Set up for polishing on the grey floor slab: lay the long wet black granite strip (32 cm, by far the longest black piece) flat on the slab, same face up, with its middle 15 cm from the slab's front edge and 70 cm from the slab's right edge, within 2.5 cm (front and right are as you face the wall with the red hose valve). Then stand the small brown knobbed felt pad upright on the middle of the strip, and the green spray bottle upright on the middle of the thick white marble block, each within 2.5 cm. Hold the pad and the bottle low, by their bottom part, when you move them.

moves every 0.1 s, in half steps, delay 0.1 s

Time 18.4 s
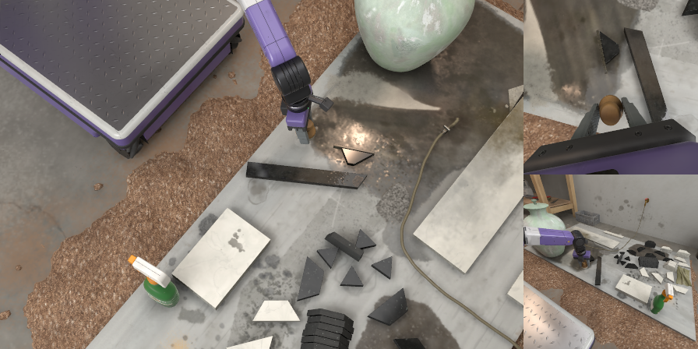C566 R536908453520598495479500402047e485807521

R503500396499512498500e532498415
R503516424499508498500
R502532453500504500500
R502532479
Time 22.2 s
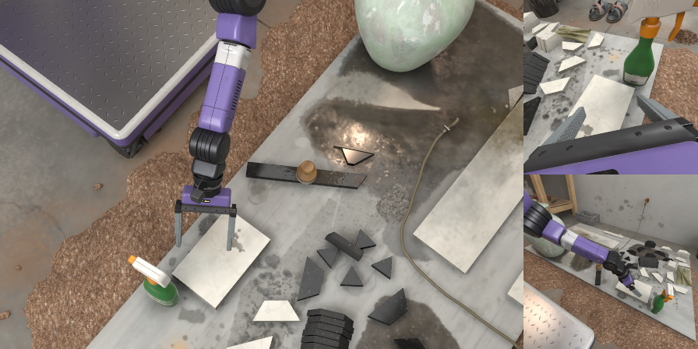C566 R466900376488576437401495513110e492804488

R435508479490526495500
R452506486492520496500
R470502491496514499500
R484500495496508499500
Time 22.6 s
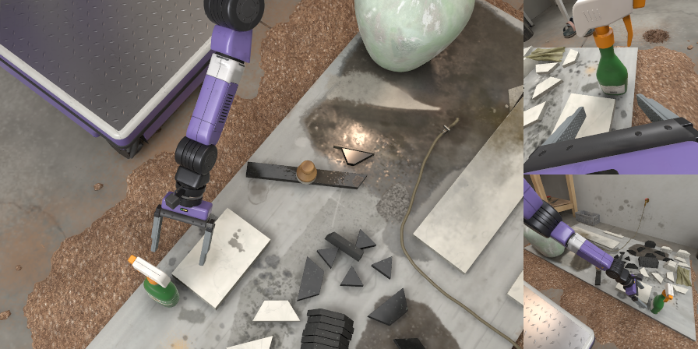C566 R453902371478573435405499531110e491803481

hold
hold
hold
R500498500
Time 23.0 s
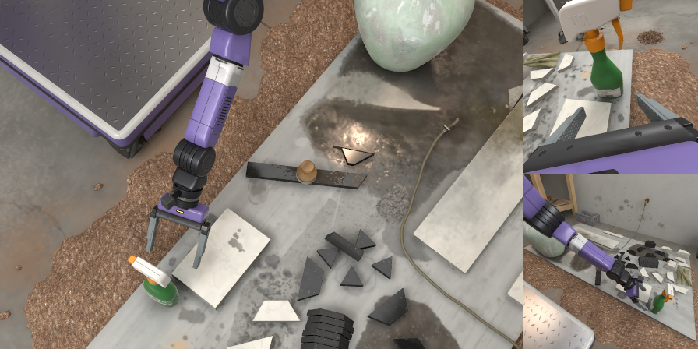C566 R452902371477572434406500533110e490803481

hold
Re494506506
Re482514516
Re473520521
Re469522522
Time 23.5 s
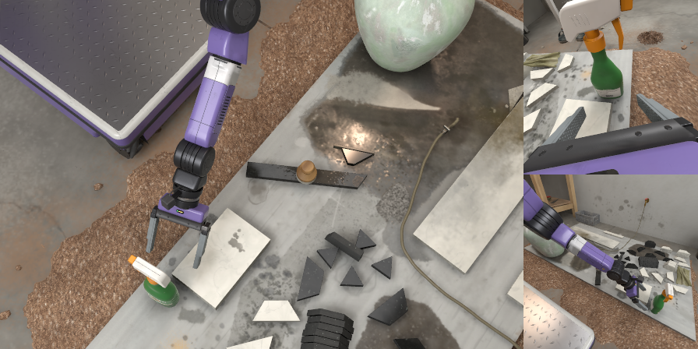C566 R452902371477572434406500533110e487806484

Re464524524
Re459524523
Re454524521
Re448524521
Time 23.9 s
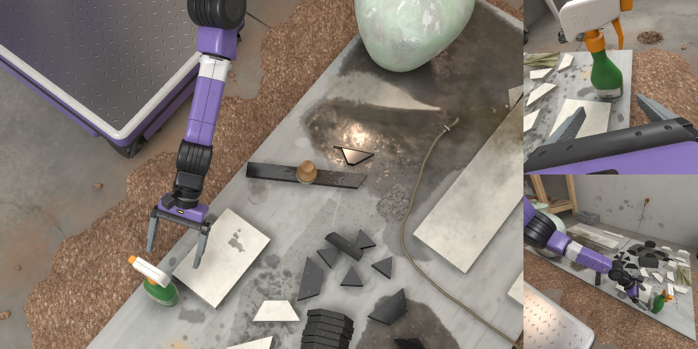C566 R452902371477572434406500533110e478811489

Re443522518
Re437520513
Re440518508
hold
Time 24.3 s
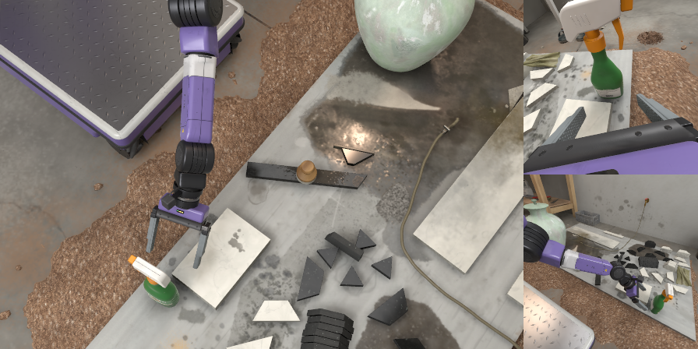C566 R452902371477572434406500533110e466815492

hold
hold
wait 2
R499500503502500499500
R499504509
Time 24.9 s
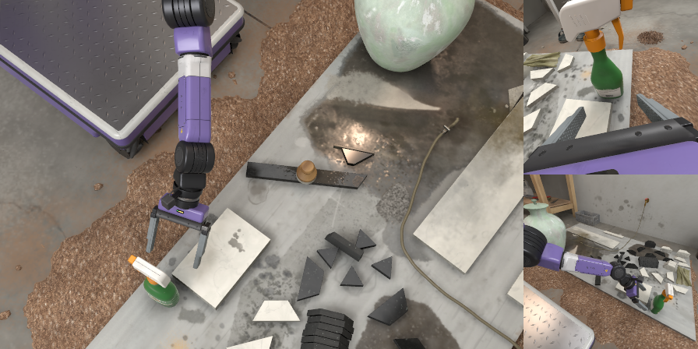C566 R452902371477572434406500533110e465815492

R498506513502500499500e486504509
R499508517503500501500e482506510
R496510520504500501500
R494512521
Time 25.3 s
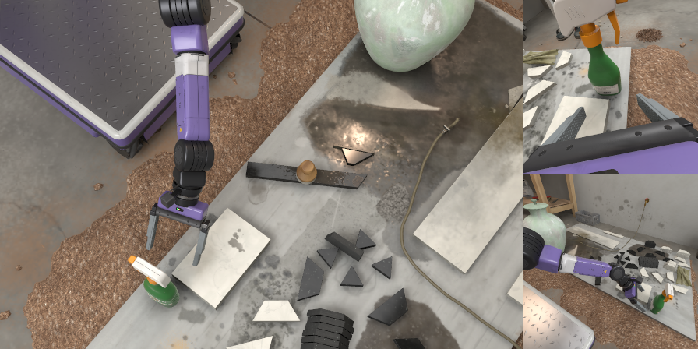C566 R452904374477573436406499533110e461816494

R491510519504500501500e474506510
R491508518e467506508
R487504512503500501500e466504506
R488500508e467504502
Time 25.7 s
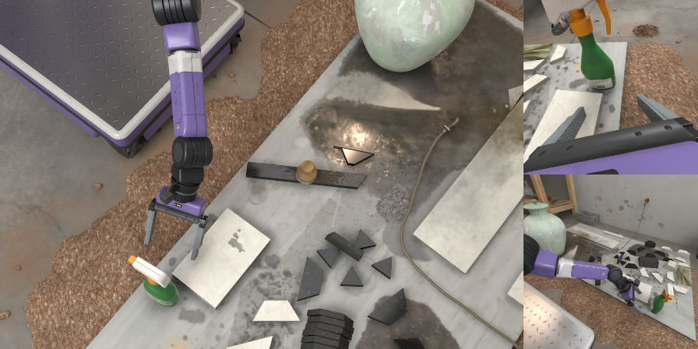C566 R450907378476575438406498533110e455817496

R489494499e466504498
R491488492e467502494
R494486487
R498482482498500501500
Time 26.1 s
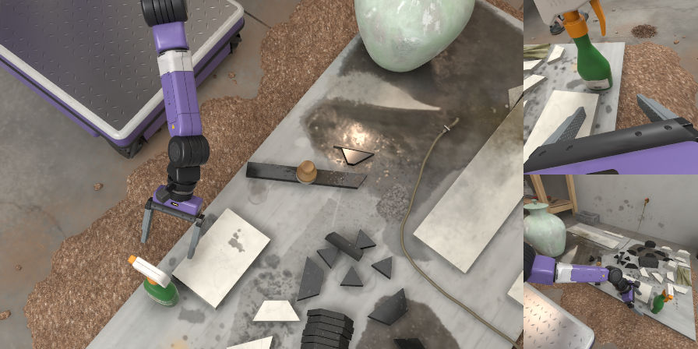C566 R447906377476575438406497533110e448818495

R499478477496502501500
R505476475496500499500e479500481
R509478476e489498485
R512478477497500499500
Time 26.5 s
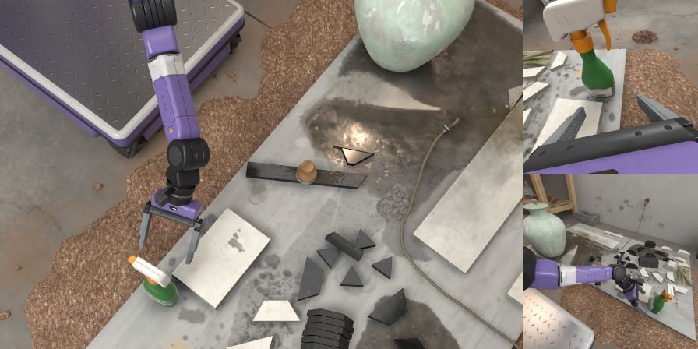C566 R448901372476573436406498533110e443818491

R509480481496500499500
R505484484497500499500
R507490489
hold
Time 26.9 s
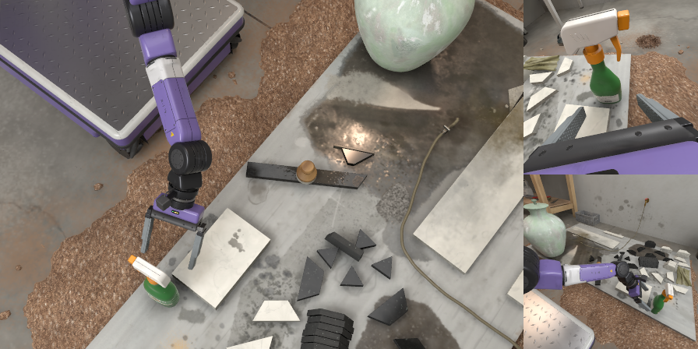C566 R450898368476572435406500534110e441817488

hold
R500498500497500499500
hold
R498498501500500500500
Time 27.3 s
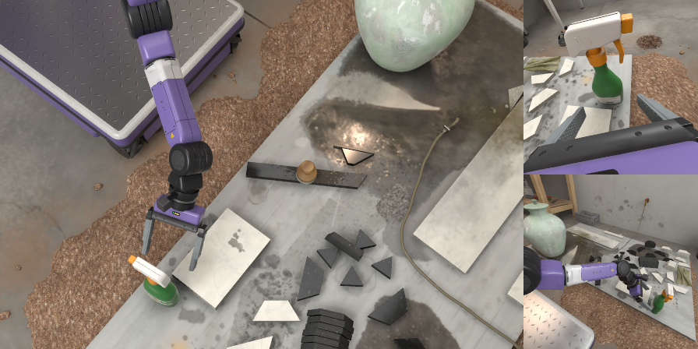C566 R450898368477572434406500534110e442817488

R496504493
R493516477
R489526466
R487530460
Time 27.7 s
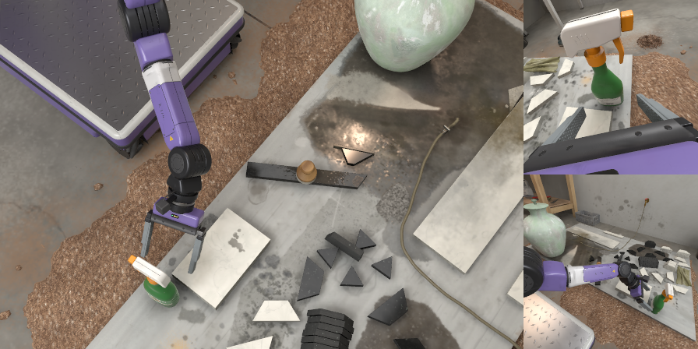C566 R449900365476572434406500534110e437815480

R487530460
R486528462
R487526466
R490522469
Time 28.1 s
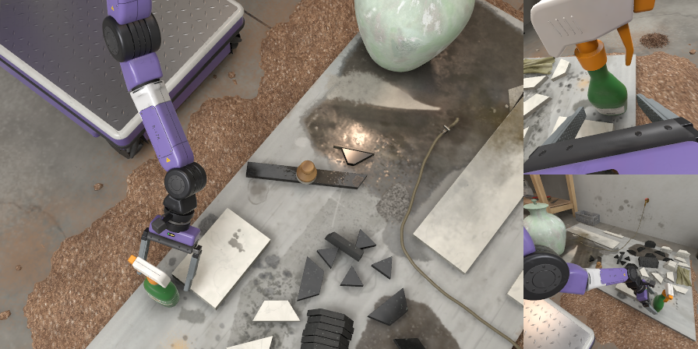C566 R446908356476572434406500534110e436810464

R492520473
R491518478
R493512485
R498504492
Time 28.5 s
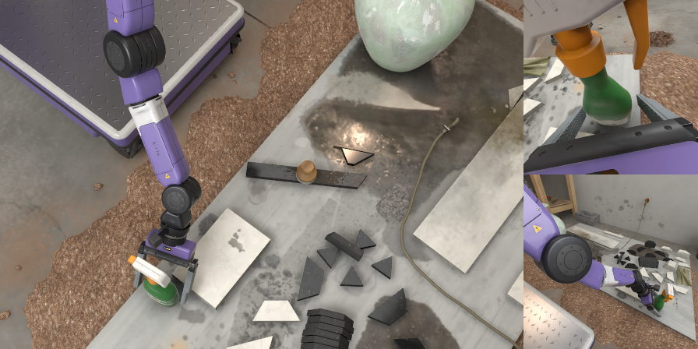C566 R444912350477572434406500534110e440805454

hold
hold
R500496500500500500492
hold
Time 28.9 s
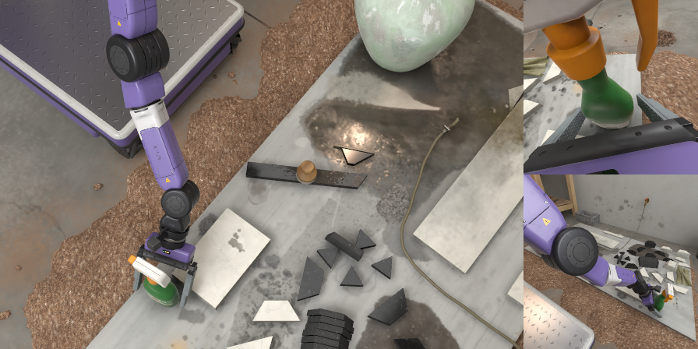C566 R444913350477572435406500534110e441804453

R500498500500500500492
R501498502500500500492
hold
R498498501500500500492
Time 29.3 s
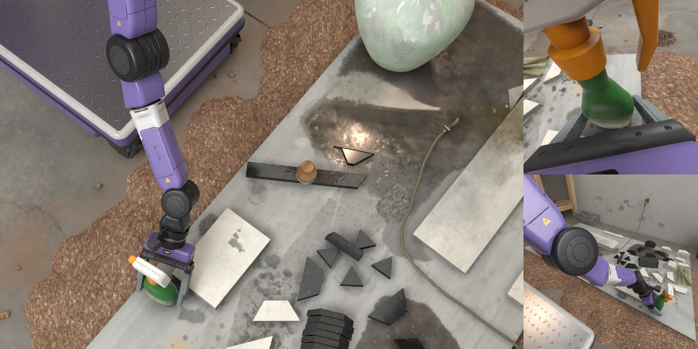C566 R444913350477572435406500534094e441804453

hold
R500496500500500500492
hold
R500498500500500500492
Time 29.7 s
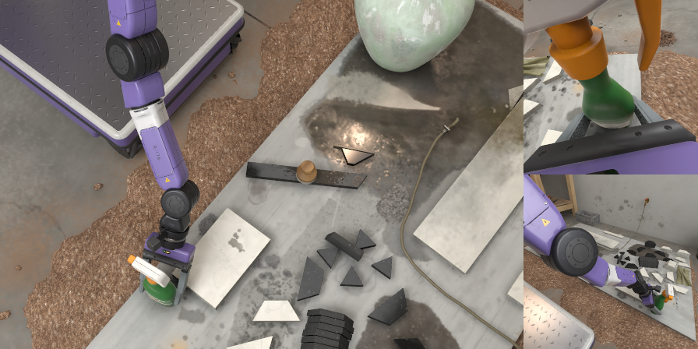C566 R444913350477572435406500534081e440804453

hold
hold
R500488500
R500472500
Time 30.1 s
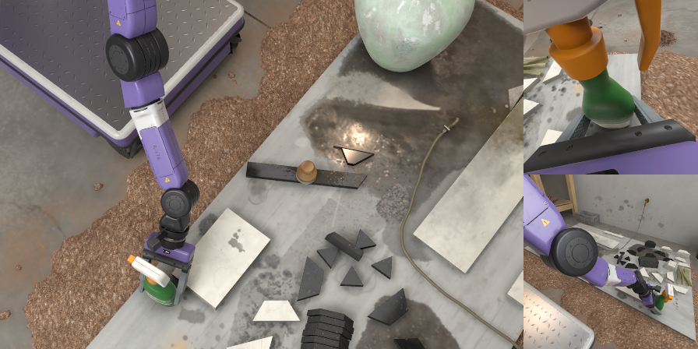C566 R444912350477572435406500534081e440805454

R504452499
R508440504
R510444505
R513460507
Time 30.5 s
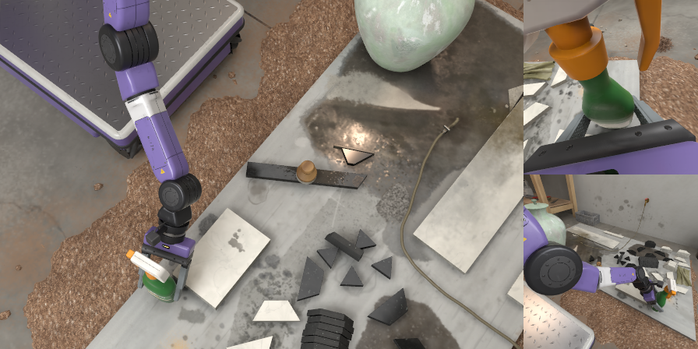C566 R445902351477572435406500534081e434810464

R510474505
hold
hold
hold
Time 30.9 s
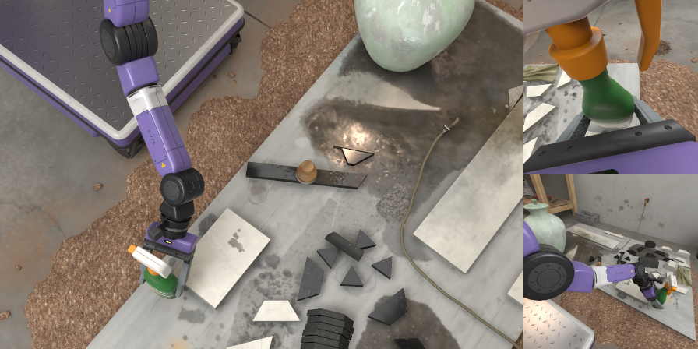C566 R446899352477572435406500534081e434811466

hold
hold
R520496510
R539496523
R559494536e515510520
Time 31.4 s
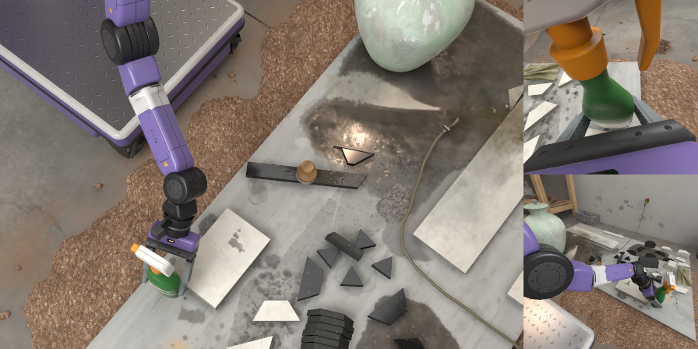C566 R451899354477572435406500533081e436812468

R570494543
R578496549
R583496549
R583496549
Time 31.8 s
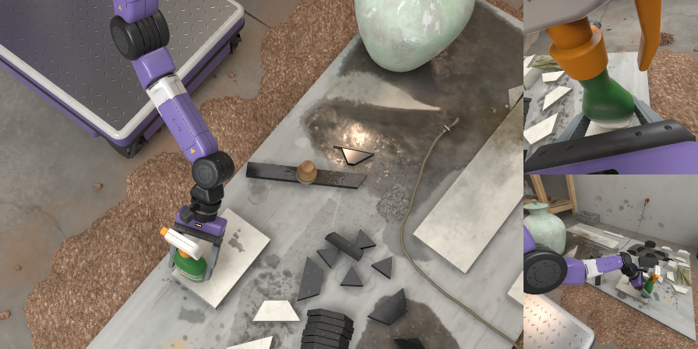C566 R468899364477572435406500534081e441814473

R577498545
R554512533
R531524518
R513524508
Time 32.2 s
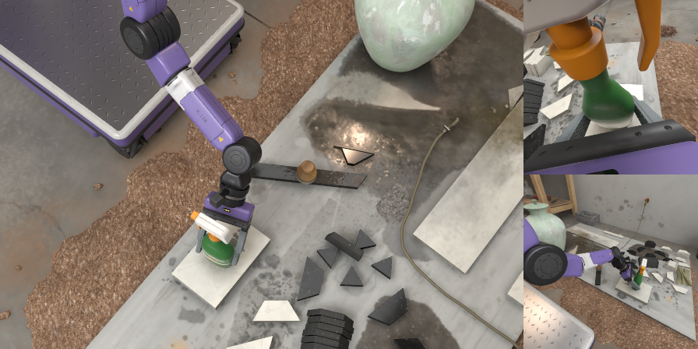C566 R480902372476572435406500534081e446813472

R505520503500500500528
R499508498
hold
hold
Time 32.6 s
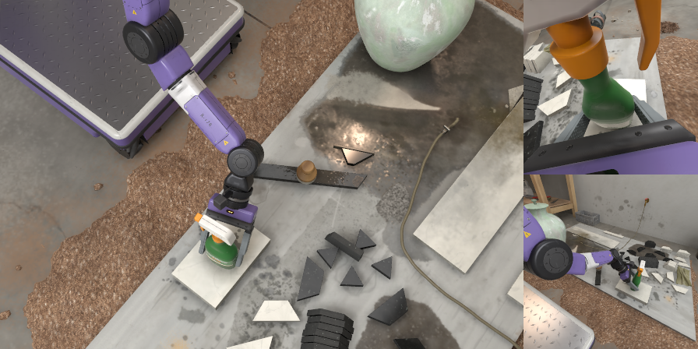C566 R480905372477572434406500534106e447813470

hold
R501500502
hold
hold
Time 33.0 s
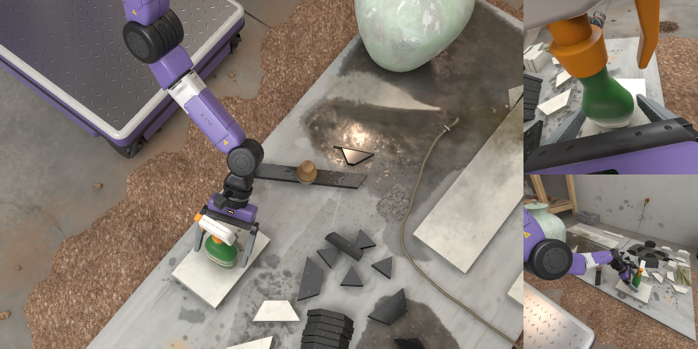C566 R480905372476572435406500534109e447813470

hold
R507492521
R516482543
R524472564
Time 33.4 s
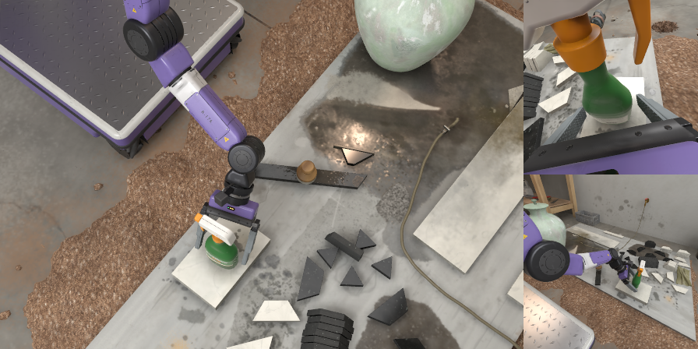C566 R482904377477572435406500534109e446814476

R528462577
R530450581
R528438575
R523432566e546500611
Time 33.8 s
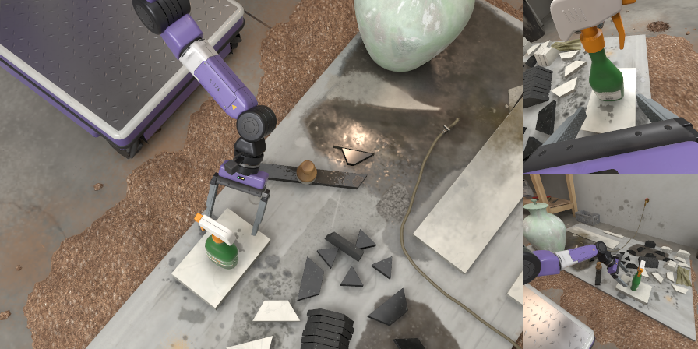C566 R489893394477572435406500534109e451818499

R517432555e543494596
R515446539
R509464529
R504482513
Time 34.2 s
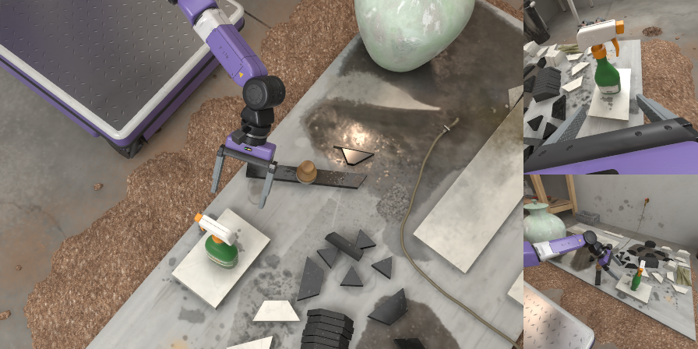C566 R491882403477572435406500534109e458817515

R501494504
hold
hold
R500498500
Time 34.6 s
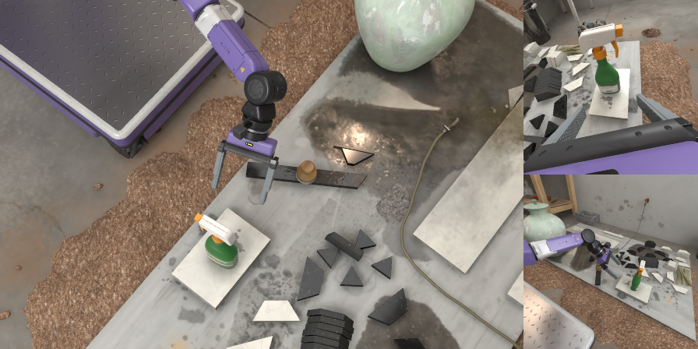C566 R492882404476572435406500534109e458817516

hold
hold
hold
hold
